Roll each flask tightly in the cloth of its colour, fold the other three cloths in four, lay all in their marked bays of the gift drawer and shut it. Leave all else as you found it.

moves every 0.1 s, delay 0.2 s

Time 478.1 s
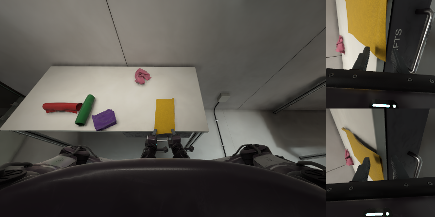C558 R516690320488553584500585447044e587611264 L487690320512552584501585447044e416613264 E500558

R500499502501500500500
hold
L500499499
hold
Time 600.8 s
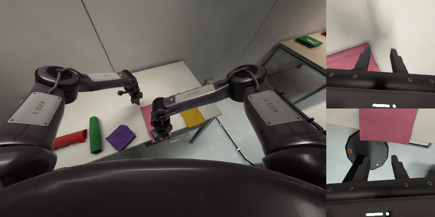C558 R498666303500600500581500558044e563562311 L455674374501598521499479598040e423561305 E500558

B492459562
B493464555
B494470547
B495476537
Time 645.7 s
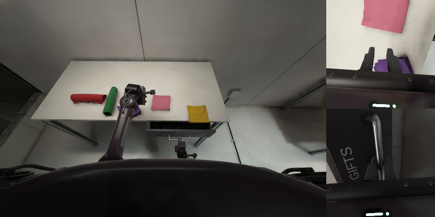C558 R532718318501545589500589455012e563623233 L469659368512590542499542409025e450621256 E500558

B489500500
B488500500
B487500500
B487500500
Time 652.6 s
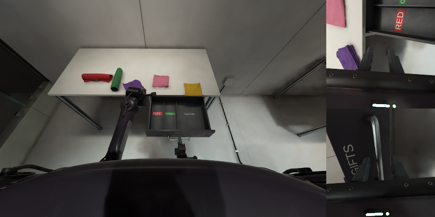C558 R531715311500546589500589454044e568622227 L472659365512587548499548412044e446623249 E500558

R504466496497500500500 L523503479509500500500
R506464500497500500500 L523504482507500499500
R507463500498500500500 L523505484507500500500e490500492
R508463501498500500500 L523505484507500500500
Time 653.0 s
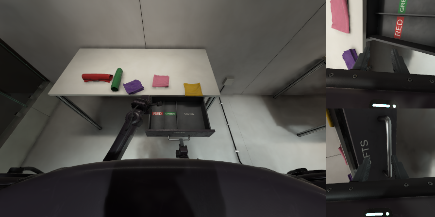C558 R533702307500549587500587451044e583617223 L481660356512579560500560420044e437623241 E500558

R509465500497500500500 L525505482508500500500
R511467504498499501500 L527505481508500500500
R513470508498497502500 L528507480508500500500
R514474516498496502500 L526507482507500500500
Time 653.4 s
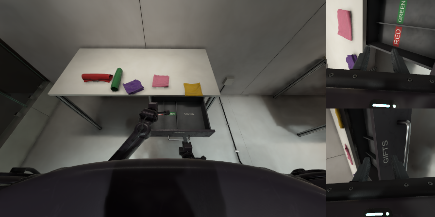C558 R536686307500553585500585447044e595610221 L492663349512572568500569428044e434623238 E500558

R515477523499497502500 L525506483506500500500
R515481527499497502500e523483518 L523505485506500500500
R515484529499497502500 L520505486505500500500
R514487529499498502500 L518505487504500500500
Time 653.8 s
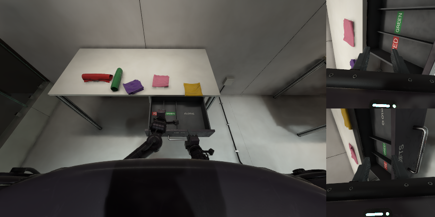C558 R543675316494555583500583445044e607602227 L504666341512564575500576435044e437623237 E500558

R513490528499498502500 L516505488504500500500
R512492524499498501500 L513504490504500500500
R510494519499498501500 L510503492503500500500
R506496513 L507502494502500500500
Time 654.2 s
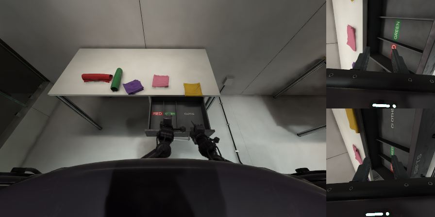C558 R550671329490556582499582443044e613597233 L512668336512559580500580440044e442623236 E500558

R503498508 L504501496
hold
R499499499
hold
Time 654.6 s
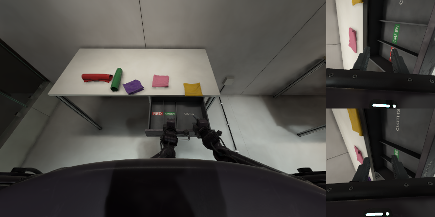C558 R552670334488557581499582443044e614596234 L515669334512557581500582442044e443623235 E500558

R499499499
hold
hold
hold
L499500500
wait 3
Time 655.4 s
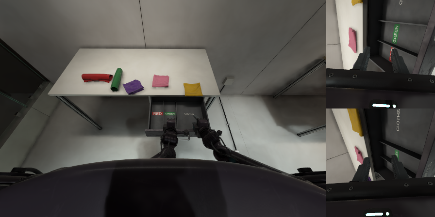C558 R553669334488557581499582443044e614596234 L515670334512557581500582442044e443623236 E500558

B502498500
B509494500
B519489500
B529483500
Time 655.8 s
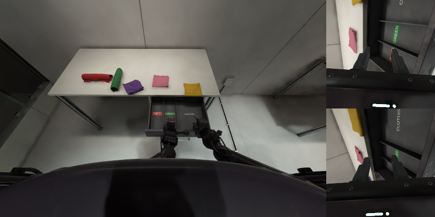C558 R553669335488557582499582443044e615596236 L515669335512557581500582442044e444624237 E500558

L501501504500500500500 B538477500
B544473501
B548471501
L500500499 B550470500
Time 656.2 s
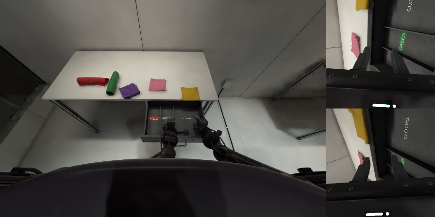C558 R553669335488557582499582443044e614596235 L515669335512557581500582443044e444624236 E500558

B550470500
B548471501
B544473501
B539477500
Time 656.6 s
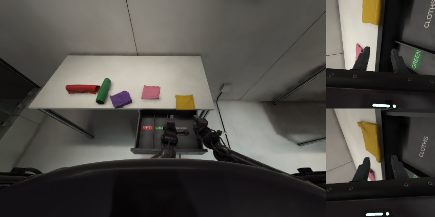C558 R552670334488557581499582443044e614596234 L515670334512557581500582442044e443623235 E500558

B531482500
B522487500
B512492500
hold
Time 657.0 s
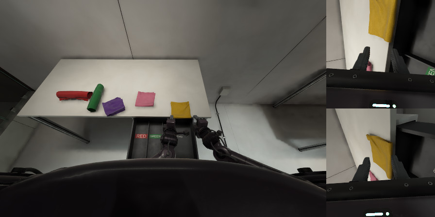C558 R552670333488557581499582443044e613595232 L514670333512557581500582442044e442623233 E500558

hold
hold
hold
hold
